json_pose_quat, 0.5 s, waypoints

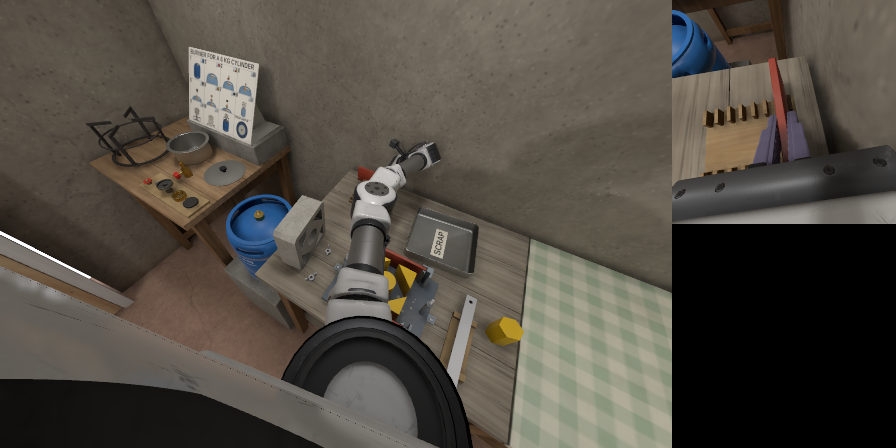R 970 92 846, 19 69 -70, 98 -20 7, 10. Base. Camera 241 24 1436, 59 20 -79, 32 -95 0
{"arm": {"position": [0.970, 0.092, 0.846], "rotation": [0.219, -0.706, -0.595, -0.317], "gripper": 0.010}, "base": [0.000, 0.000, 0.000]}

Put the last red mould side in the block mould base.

{"arm": {"position": [0.969, 0.093, 0.883], "gripper": 0.000}}
